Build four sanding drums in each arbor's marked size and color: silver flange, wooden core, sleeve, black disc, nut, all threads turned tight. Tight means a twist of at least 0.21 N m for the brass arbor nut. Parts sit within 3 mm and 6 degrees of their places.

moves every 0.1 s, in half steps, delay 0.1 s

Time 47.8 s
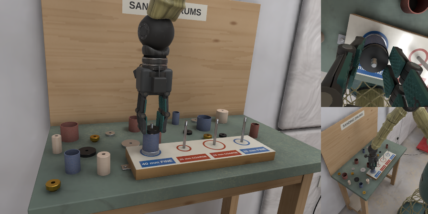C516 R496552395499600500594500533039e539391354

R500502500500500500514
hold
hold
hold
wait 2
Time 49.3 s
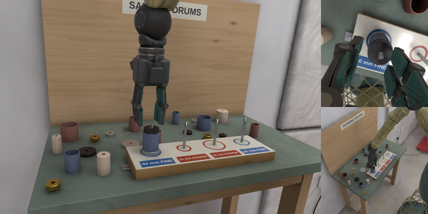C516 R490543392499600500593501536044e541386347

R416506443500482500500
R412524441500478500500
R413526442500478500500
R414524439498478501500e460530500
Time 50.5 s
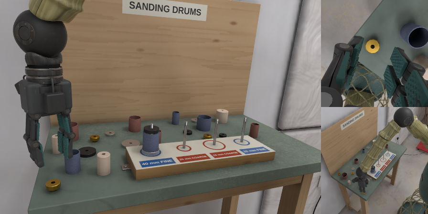C516 R444558360500600501572500569044e516405344

Re498502501
hold
hold
R500510500e499506508
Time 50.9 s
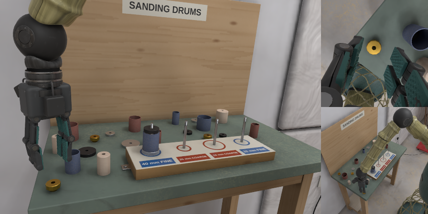C516 R444558360499600500572500570044e516406344

R502524499e494516519
R502542499e486526525
R502552499e479532518
R500552497e477534509
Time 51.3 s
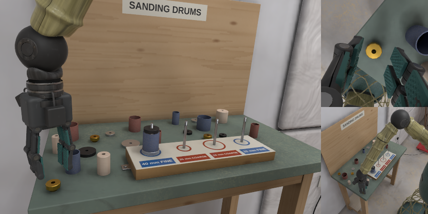C516 R445567360500600500572500570044e513411349

R500542497e480526503
R502528499e486518501
R500516500e491510501
R500510500e496506501
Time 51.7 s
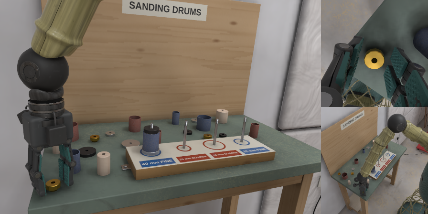C516 R444574360499600500572500570044e509416349

Re499502498
hold
hold
R502498499500500500472
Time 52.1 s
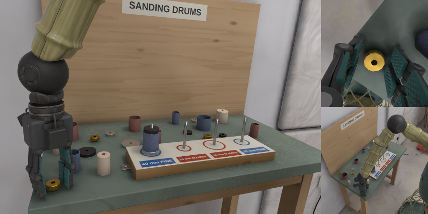C516 R444574360499600500572500570044e509416349

hold
R500500500
hold
R500498500
R500484500
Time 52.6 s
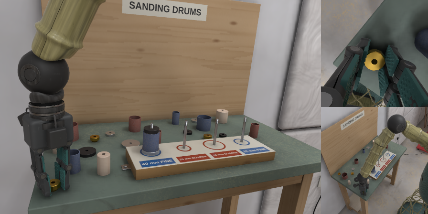C516 R445574360499600500572500570025e509416349

R504466502
R515444511500498500500
R531430522500492500500
R545436534500480500500e562450534
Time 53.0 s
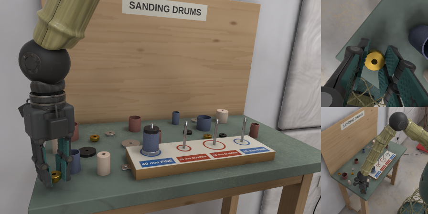C516 R447565361499600500571500571025e517407350

R554454540500470500500e565462549
R557466545500466500500
R561472547499464498500
R564472547499464498500
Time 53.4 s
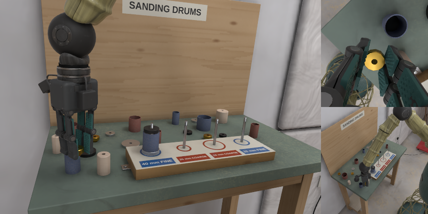C516 R459555370499600500553500585025e531400361

R564474547502464499500
R564476547502464499500
R564474547500464500500
R563474548500466500500
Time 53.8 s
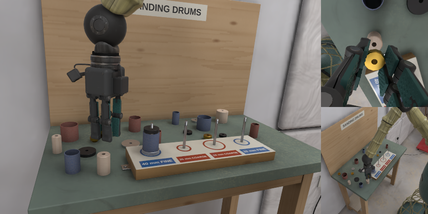C516 R473550381499600500528500596025e547396372

R563474548500466500500e582492551
R559476544500466497500e580496548
R554478540500468497500
R538482529500478500500
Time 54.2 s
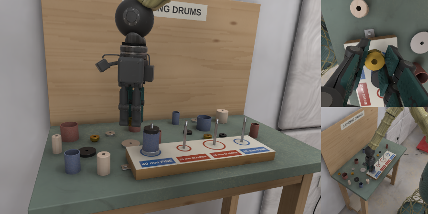C516 R486545391499600500503500600025e564395382

R523488518500486500500
R510496507
hold
R500500500
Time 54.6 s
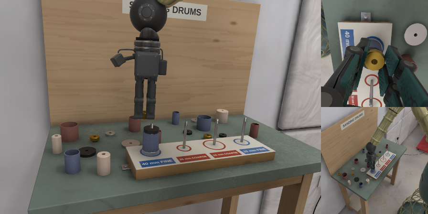C516 R491543395499600500494500600025e569395384

hold
hold
hold
R514502499
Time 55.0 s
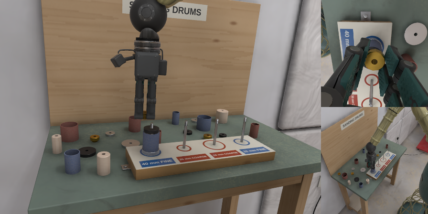C516 R491543395499600500494500600025e569395384

R527508500
R526512501
R514514499
R504516499
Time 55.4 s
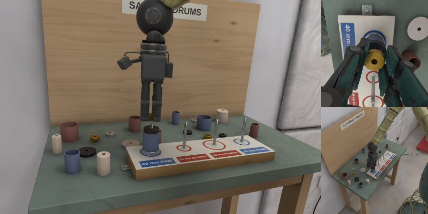C516 R495544395499600500494500600025e571394384

R500514500
R500512500
R500510500
R500506500
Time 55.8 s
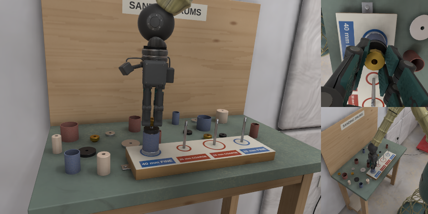C516 R496548395499600500494500600025e568395385

hold
hold
R500502500500544500500
R500502500500590500500
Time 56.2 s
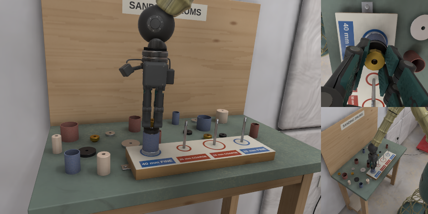C516 R496548395499600500506500600025e567394383

R499502498502610499500
R499502498502610499500e440478432
R500502500500610497500
R500502500500610497500
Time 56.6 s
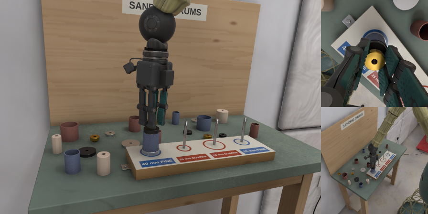C516 R496548395499600500577501564025e555390369

R500502500502610499500
R500502500502608499500
R500502500500610497500
R500502500500610497500e448502439
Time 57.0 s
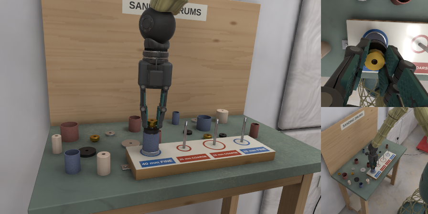C516 R496548395499600500599501488025e544388356

R500502500500608497500
R500502500500606497500
R500502500500604497500
R498502501502596499500e459510453
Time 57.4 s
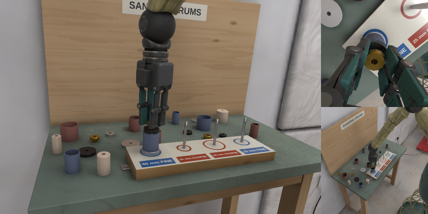C516 R496548395499600500561501421025e534389343

R498500501502594499500e474508472
R498500501500594500500e490504490
R498500501500596500500e497502500
R498500501499596498500e498502501
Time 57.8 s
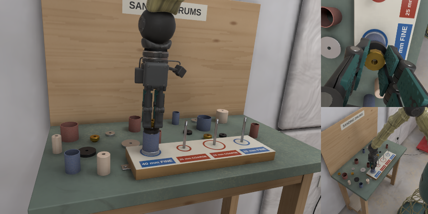C516 R496548395499600501494500400025e531390340

R498500501500586500500e504500505
R498500501500550500500
R498500501500516500500
hold
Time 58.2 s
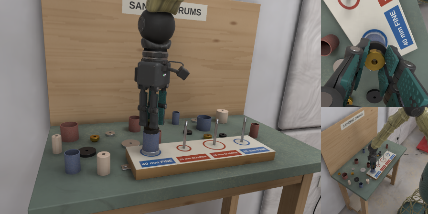C516 R496548395499600500455500411025e531390340

hold
R498500501500500500515
hold
hold
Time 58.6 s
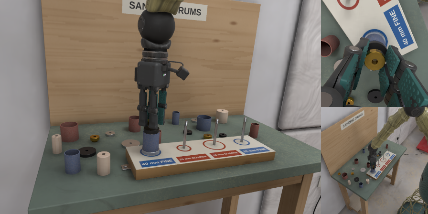C516 R495548395499600500455500411041e531390340

R502500499
R502500499500488500500
R500500500500448500500e529492536
R500500500500410500500
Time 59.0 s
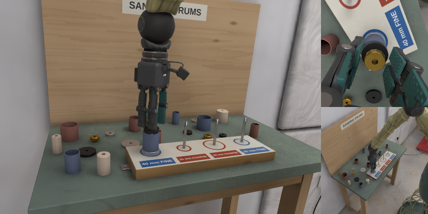C516 R495548395499600500470500405040e533390343

R500500500500392500500
R500500500500390500500e553494563
R499500498500390500500
R500500500498390501500
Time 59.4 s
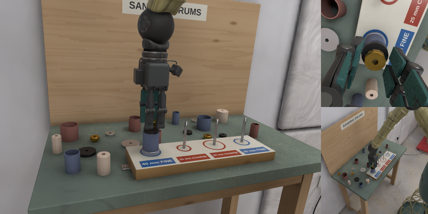C516 R495548395500600501550501413040e544388356

R502500499498390501500
R500500497500392500500e552508564
R499500498500390500500
R498498501500390500500
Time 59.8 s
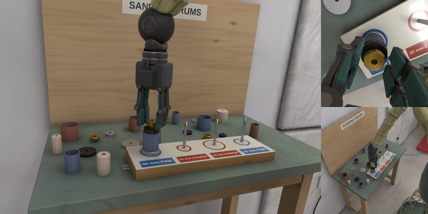C516 R496549395500600500595501469040e553389367

R501500502500392500500
R499500498500390500500e558526569
R500500497500390500500
R500500500498390501500
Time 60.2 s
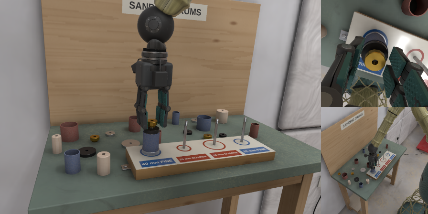C516 R496548395500600501582500557040e567395384

R500500500498388501500
R500500500500390500500e556544566
R499500498500392500500
R499500498500390500500e548550559
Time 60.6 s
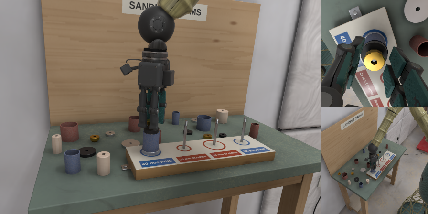C516 R496548395500600500512500599040e579405399

R499500498500390500500
R499500498500390500500e541550549
R499500498498392501500
R500500500498390501500
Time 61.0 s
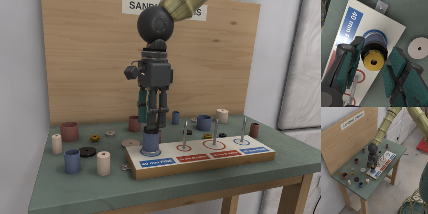C516 R496548395500600500435500576040e588416409

R500500500501390502500e530544535
R500500497501390502500
R499500498500392500500e523540528
R499500498500394500500
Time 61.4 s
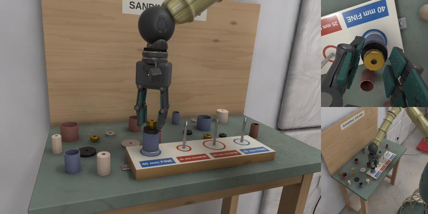C516 R496548395499600501400499503040e594425416

R500500500500396500500e519538523
R500500500500400500500
R500500500500434500500
R499500498500474500500
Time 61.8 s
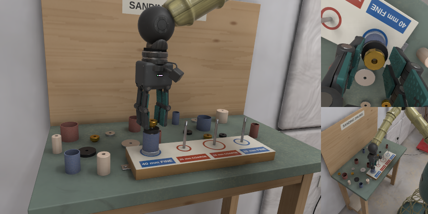C516 R496549395499600501420500441040e597431420

hold
R499498498500502500476
hold
R500500500
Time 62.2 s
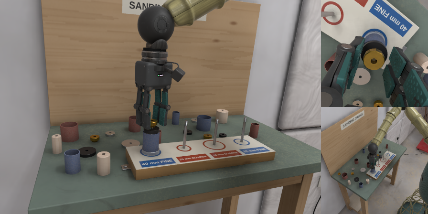C516 R496548395499600501421500439029e597431420

hold
R499500498500504500500
R499500498500540500500e496492495
R499500498500580500500
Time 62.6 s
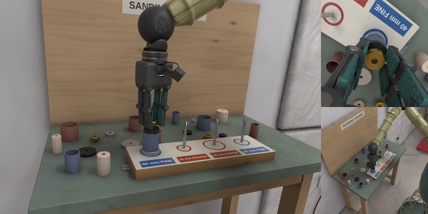C516 R496548395499600500414500449027e597430419

R499500498500602500500e484470482
R499500498500606500500
R499500498500606500500e481464477
R499500498500604500500
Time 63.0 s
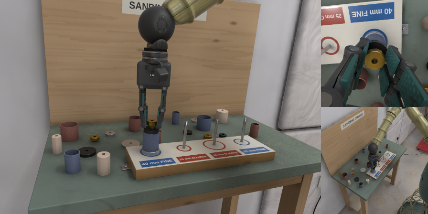C516 R496548395499600500403499524027e593423415

R499500498500608500500e476460471
R498500497500608500500
R498500497500610500500e467454462
R496500498500612500500
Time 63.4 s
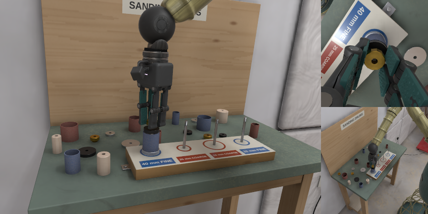C516 R496548395499600500450499587027e587413408

R496500498500612500500e459452453
R497500500500610500500
R497500500499610498500
R497500500499610498500e449456441
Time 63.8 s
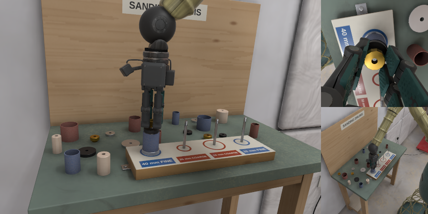C516 R496548395499600500531500595027e578403396

R497500500500612500500
R497500500500610500500e446462436
R497500500500610500500
R498500501502610499500e443470433
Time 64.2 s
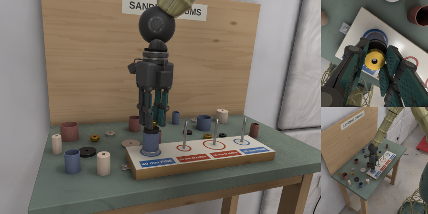C516 R496548395499600500591501541027e566394382

R498500501502612499500
R498500501500612500500
R498500501500610497500
R498500501500610497500e444488434
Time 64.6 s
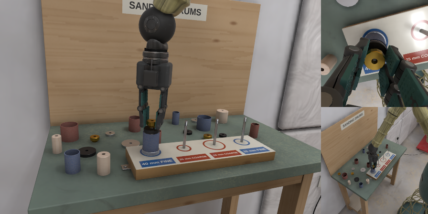C516 R496548395499600500592501460027e554390368

R500500503502612499500
R500500503502610499500
R501500502500610497500e444498437
R501498502500610497500
